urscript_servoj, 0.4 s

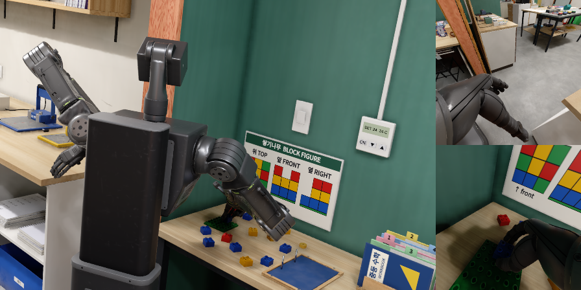R joints 36 31 -52 92 17 -61 80, 589 -116 30, 14 36 -92, 94 -35 0, 35, tips 13 15 105, 20 63 106, 5 63 105, -8 34 55, -18 34 48. L joints -24 130 -4 144 -99 81 51, 289 415 196, 42 40 -82, 85 -48 21, 81, tips 13 10 103, 18 -89 104, 3 -89 105, -11 -90 102, -24 -88 86. Torso joints 704. Base. Camera -1241 -542 790, 93 26 -25, 29 -95 12
servoj([0.6256, 0.5375, -0.9141, 1.6131, 0.2995, -1.0565, 1.3906]) # right
rq_move(144) # right
set_thumb([0.013, 0.015, 0.105]) # right
set_index([0.020, 0.063, 0.106]) # right
set_middle([0.005, 0.063, 0.105]) # right
set_ring([-0.008, 0.034, 0.055]) # right
set_little([-0.018, 0.034, 0.048]) # right
servoj([-0.4149, 2.2679, -0.0746, 2.5142, -1.7342, 1.4083, 0.8942]) # left
rq_move(0) # left
set_thumb([0.013, 0.010, 0.103]) # left
set_index([0.018, -0.089, 0.104]) # left
set_middle([0.003, -0.089, 0.105]) # left
set_ring([-0.011, -0.090, 0.102]) # left
set_little([-0.024, -0.088, 0.086]) # left
set_torso([0.704])
set_base([0.000, 0.000, 0.0000])

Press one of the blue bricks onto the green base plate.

rq_move(209) # right
set_thumb([0.013, 0.021, 0.105]) # right
set_index([0.020, 0.056, 0.106]) # right
set_middle([0.005, 0.057, 0.105]) # right
set_little([-0.018, 0.033, 0.050]) # right
set_base([0.000, 0.000, 0.0001])
